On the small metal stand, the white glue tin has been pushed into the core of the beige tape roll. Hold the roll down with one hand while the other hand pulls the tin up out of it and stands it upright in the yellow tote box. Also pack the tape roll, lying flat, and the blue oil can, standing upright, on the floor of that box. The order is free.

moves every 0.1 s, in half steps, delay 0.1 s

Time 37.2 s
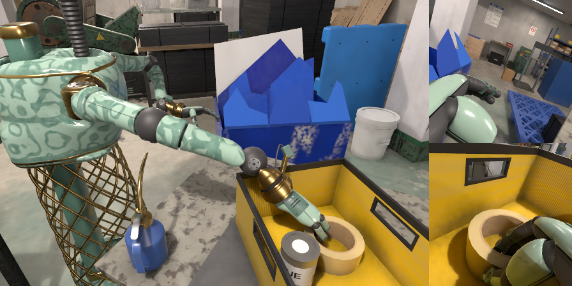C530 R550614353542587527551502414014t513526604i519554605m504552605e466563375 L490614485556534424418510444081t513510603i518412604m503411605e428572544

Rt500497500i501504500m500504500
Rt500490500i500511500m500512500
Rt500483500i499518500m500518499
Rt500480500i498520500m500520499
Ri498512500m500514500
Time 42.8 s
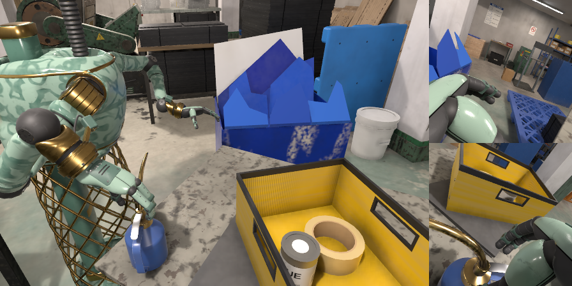C530 R462591344510597522592499460052t513508605i518572605m504575606e396584357 L490614485556534424418510444081t513510603i518412604m503411605e428572544

R501534509
R499518506
hold
hold
hold
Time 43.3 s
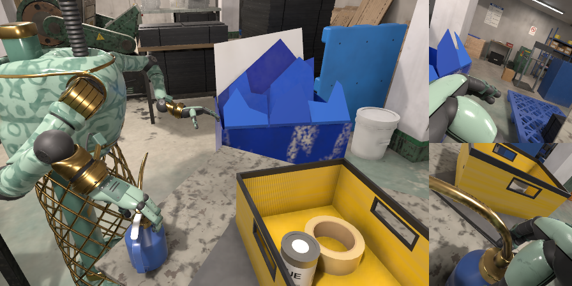C530 R463599346510597522592500460058t513504605i518574605m504574606e394587360 L490614485556534424418510444081t513510603i518412604m503411605e428572544

Rt500504500i500496500m500495500
hold
Rt500504500i500496500m500495500
Rt500504500i500495500m500495500
Rt500504500i500495500m500495500
Rt500504500i500495500m500495500
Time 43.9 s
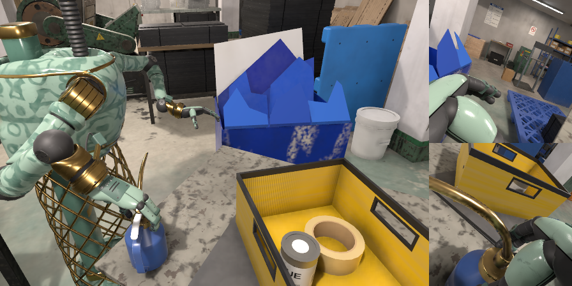C530 R463599346510597522592500460047t513509605i518569605m504568606e394587360 L490614485556534424418510444081t513510603i518412604m503411605e428572544

Rt500504500i500495500m500494500
Rt500504500i500495500m500499500
Rt500504500i500495500
Rt500504500i500494500
Rt500505500i500499500
Rt500508499i500494499m500496499
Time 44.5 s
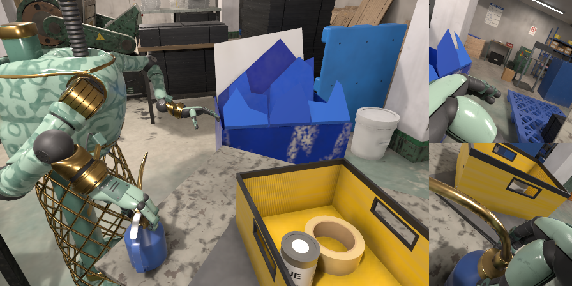C530 R463599346510597522592500460037t513514605i518563606m504565606e394587360 L490614485556534424418510444081t513510603i518412604m503411605e428572544

Rt502524493i499483495m500490497
Rt504538484i499473490m500485495
Rt504538484i499473490
Rt503531489i500478493m501490497
Rt502528490i500479493
hold
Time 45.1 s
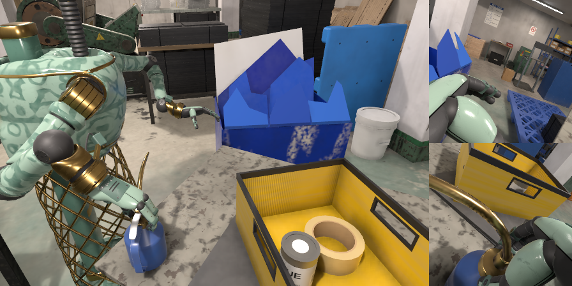C530 R463599346510597522592500460032t513517605i518561605m503562605e394587360 L490614485556534424418510444081t513510603i518412604m503411605e428572544

hold
R497484502
R497468502
R500450503500506500500t503531489i499479493
R504432502500510500500t504535486i499476492m500488497
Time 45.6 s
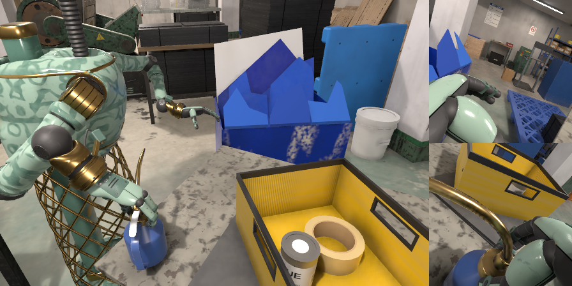C530 R463596346510597522592500460032t512517604i518561605m504562605e395586359 L490614485556534424418510444081t513510603i518412604m503411605e428572544

R516418501499514498500t505539483i499474490m500487496
R529412499499516498500t505540481i499472489m500486495
R548412498500518500500
R562416497500518500500t505540482
R569422497499518498500
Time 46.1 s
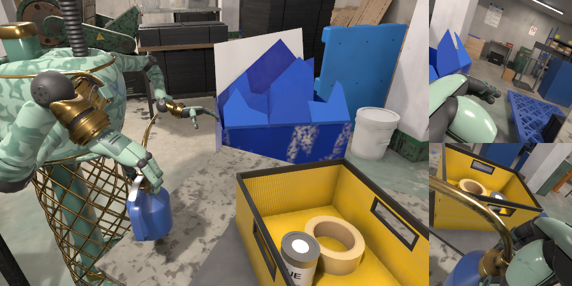C530 R470575345512597520585500448032t512517604i517561605m503562605e407573350 L490614485556534424418510444081t513510603i518412604m503411605e428572544

R572426500499520498500
R578436505499522498500
R580448509499524498500
R578464513499528498500
R578478515499534498500
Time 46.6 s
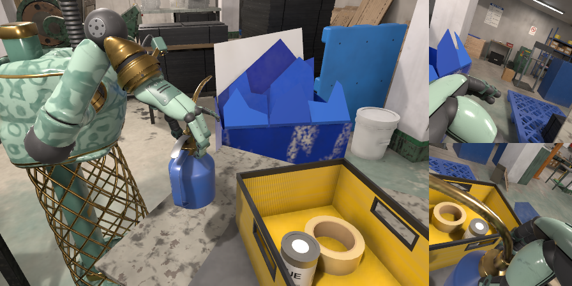C530 R492557345516597518573501432032t512517604i516561605m502562605e432557349 L490614485556534424418510444081t513510603i518412604m503411605e428572544

R577486518498536497500
R576492519498536497500
R576496519499538498500
R577498521499538498500
R577506521497536500500
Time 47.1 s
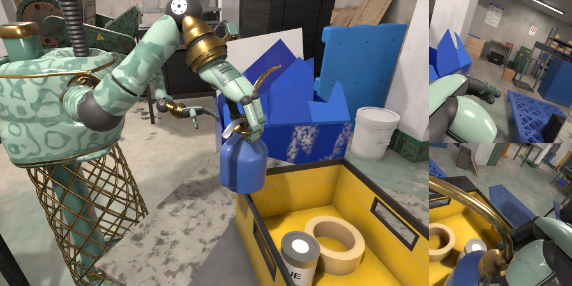C530 R517554350521597511543501410032t512517604i516561605m502562605e455545364 L490614485556534424418510444081t513510603i518412604m503411605e428572544

R570520519496534498500
R552544514498524497500
R534564510
R512576503499504498500
R497578502e495554476
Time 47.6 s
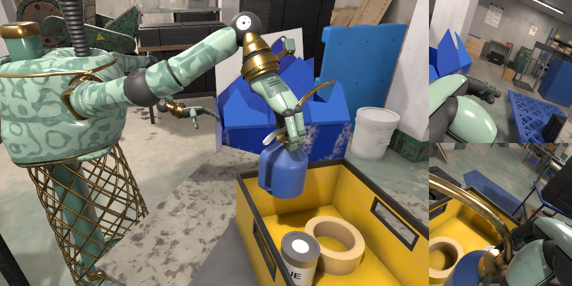C530 R532564355523597506524500403032t512517604i516561605m502562605e464545375 L491614485556534424418510444081t513510603i518412604m503411605e427572544

R490574503
R491570504
R492564506
R492556503
R492544503
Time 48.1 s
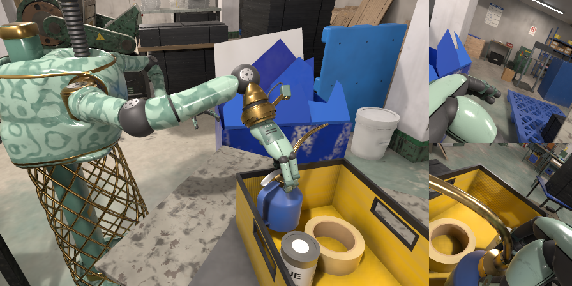C530 R532585355523597505523500403032t512517604i516561605m502562605e461557368 L490614485556534424418510444081t513510603i518412604m503411605e427572544

R492532503
R494514502
hold
hold
hold
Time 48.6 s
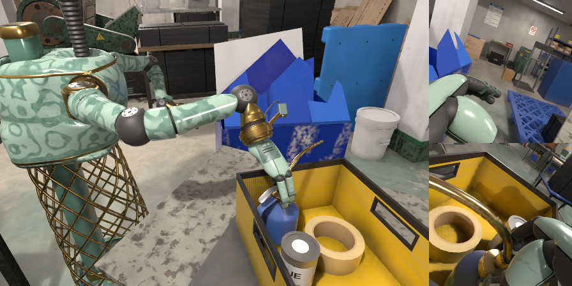C530 R532593355523597505523500403032t512517604i516561605m502562605e460560366 L490614485556534424418510444081t513510603i518412604m503411605e427572544

hold
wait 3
R494498502t504540482m502487496
R494502502
R495504504
R495506504
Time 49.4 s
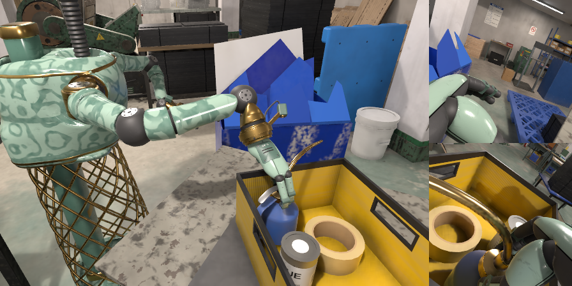C530 R531593355523597505523500403032t512517604i516561605m503562605e460560366 L490614485556534424418510444081t513510603i518412604m503411605e427572544

R497506502
R496506501
R494506502
R495506504
R497510502
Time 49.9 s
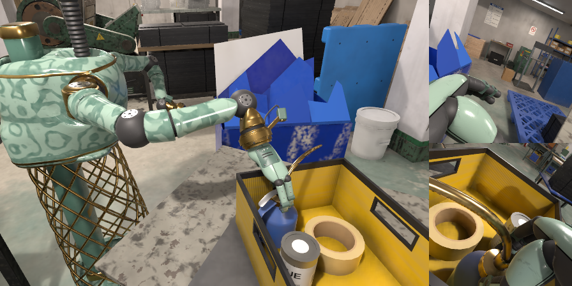C530 R531595355523597505523500403032t512517604i516561605m503562605e460561366 L490614485556534424418510444081t513510603i518412604m503411605e427572544

R498496501
R498496501
hold
hold
hold
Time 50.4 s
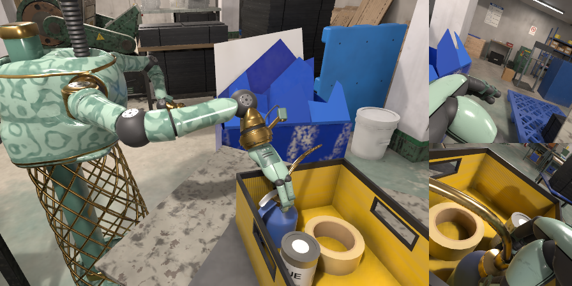C530 R532595355523597505523500403032t512517604i516561605m503562605e460561366 L491614485556534424418510444081t513510603i518412604m503411605e428572544

hold
Rt502522494i501485496m500493498
Rt501500500i500499500m500499500
Rt500499500i500501500m500501500
Rt500498500i499503500m500503500
Rt500498500i499504500m500504500
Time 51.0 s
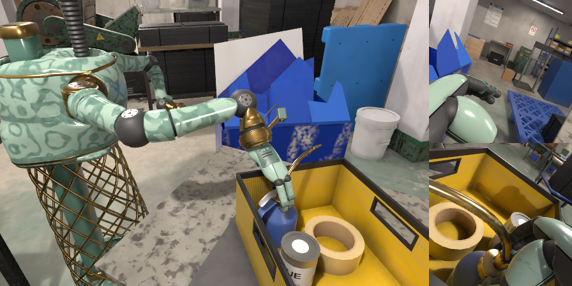C530 R531595355523597505523500403036t512514605i517563605m503563605e460561366 L490614485556534424418510444081t513510603i518412604m503411605e428572544

Rt500491499i499508500m500508500
Rt500485499i500515500m500515500
Rt500480499i501518500m500521500
Rt501482499i501518499m500518500
R497500502
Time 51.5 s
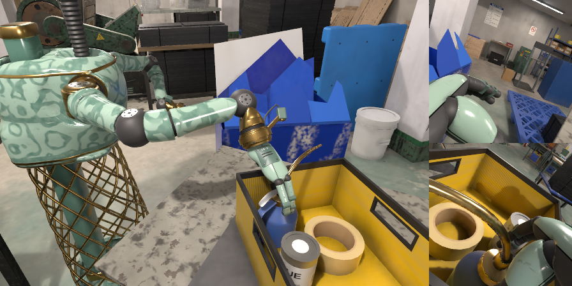C530 R531595355523597505523500403065t512501604i516578606m503579606e460561366 L490614485556534424418510444081t513510603i518412604m503411605e428572544

Ri501505499
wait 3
Rt500498499
Rt500497499
hold
hold
Rt500497499
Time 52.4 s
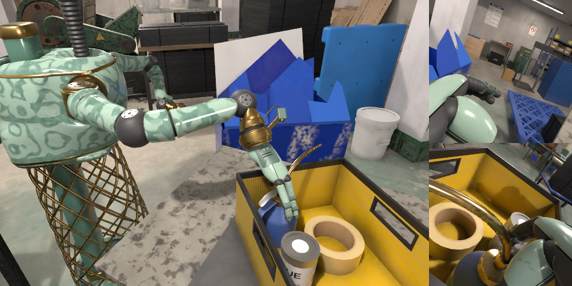C530 R532595355523597505523500403080t513491603i518589604m503589605e460561366 L490614485556534424418510444081t513510603i518412604m503411605e428572544

hold
Rt500497498
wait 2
Rt501497499
Rt501498500
R495498504t501500500
Rt501501500
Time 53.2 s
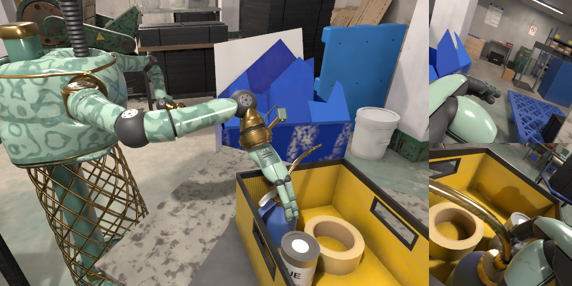C530 R531595355523597505523500403080t513490603i518589604m503589605e460561366 L490614485556534424418510444081t513510603i518412604m503411605e427572544

Rt501501500
Rt501501500
Rt501501501
Rt501502501
Rt500500501
Rt499497500
Rt499496499
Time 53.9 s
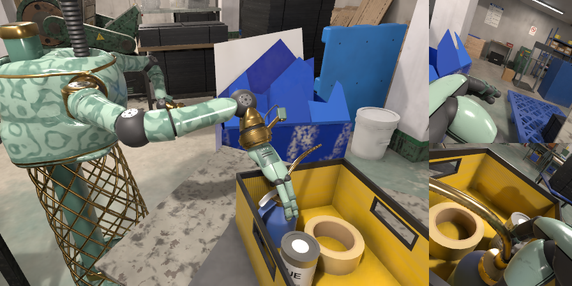C530 R531595355523597505523500403080t514492604i518589604m503589605e460561366 L490614485556534424418510444081t513510603i518412604m503411605e428572544

hold
Rt499498499
hold
Rt499498500
Rt499497499
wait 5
Rt500497498
hold
Rt500498499
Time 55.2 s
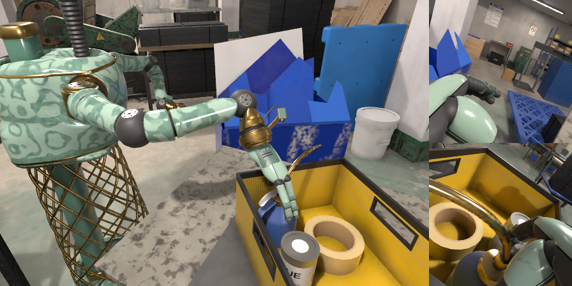C530 R531595355523597505523500403080t513491603i518589604m503589605e460561366 L490614485556534424418510444081t513510603i518412604m503411605e428572544

Rt500499500
Rt500501500
Rt500502501
Rt500502501
Rt500502501
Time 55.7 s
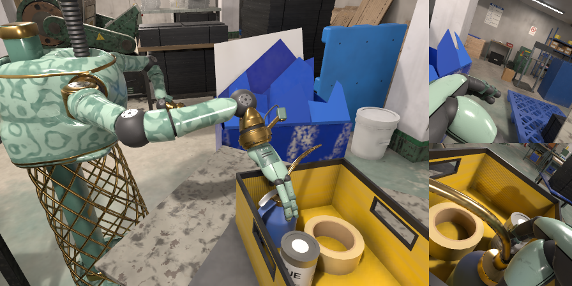C530 R531595355523597505523500403080t513492603i518589604m503589605e460561366 L490614485556534424418510444081t513510603i518412604m503411605e427572544

Rt500499500
R496498501t500497500
R493486500
R490466500
R484446499t500498500
R480428500
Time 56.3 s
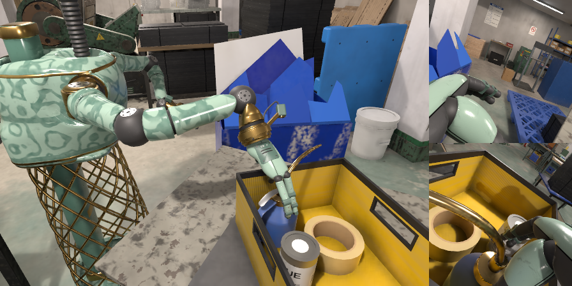C530 R531592355523597505523500403080t513491604i518589604m503589605e459559365 L490614485556534424418510444081t513510603i518412604m503411605e428572544

R476416500
R471408501
R471410504
R474422504
R477440506
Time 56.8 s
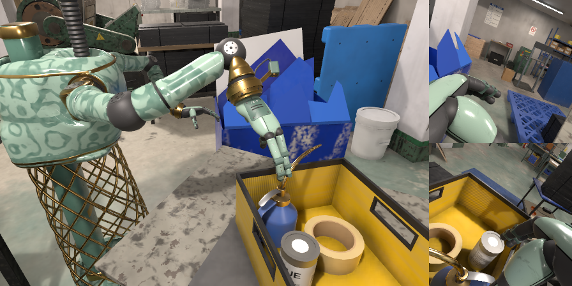C530 R525569355523597505523500403080t513489603i518589604m503589605e458551365 L490614485556534424418510444081t513510603i518412604m503411605e428572544

R482456506
R488472504
hold
R497498502
hold
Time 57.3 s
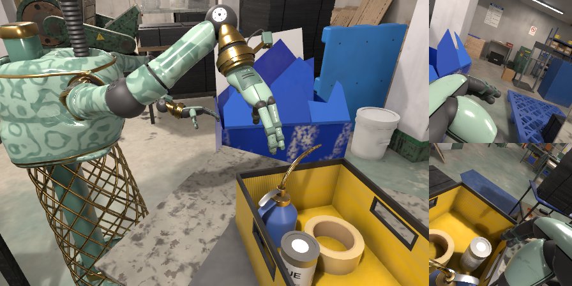C530 R521558355523597505523500403080t513489603i518589604m503589605e458546367 L490614485556534424418510444081t513510603i518412604m503411605e428572544

hold
hold
hold
hold
hold
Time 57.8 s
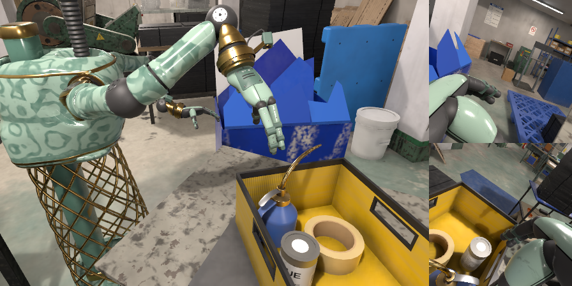C530 R521558355523597505523500403080t513489603i518589604m503589605e458546367 L490614485556534424418510444081t513510603i518412604m503411605e428572544

hold
hold
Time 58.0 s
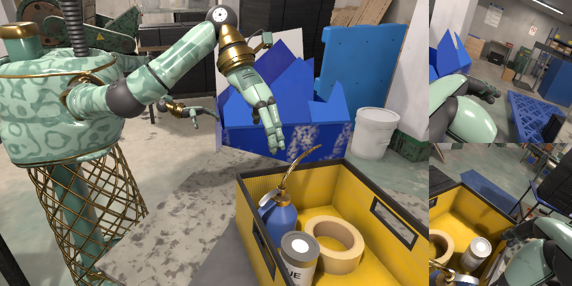C530 R521559355523597505523500403080t513489603i518589604m503589605e458546367 L490614485556534424418510444081t513510603i518412604m503411605e428572544

R497500502
done
